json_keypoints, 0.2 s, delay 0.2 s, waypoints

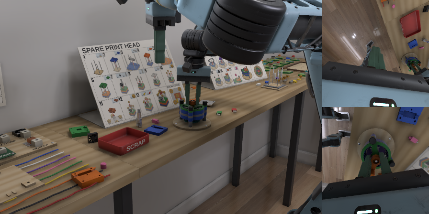R 452 -15 89, 1 1 -100, 96 29 1, 23. L 401 368 301, 0 0 -100, 56 -83 0, 0. Base. Camera 79 1071 429, 39 -87 -30, -91 -41 0
{"right": {"points": [450.1, -16.4, 208.5, 431.2, -21.4, 88.2, 471.9, -9.0, 88.8]}, "left": {"points": [400.7, 367.7, 420.9, 406.9, 359.4, 300.9, 395.7, 375.9, 300.8]}, "base": [0.0, 0.0, 0.000]}

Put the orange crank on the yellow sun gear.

{"right": {"points": [450.3, -16.4, 204.5, 441.9, -17.7, 84.4, 461.2, -12.1, 84.6]}, "left": {"points": [400.9, 367.5, 420.9, 407.3, 359.0, 301.0, 395.8, 375.4, 300.9]}, "base": [0.1, -0.2, 0.000]}
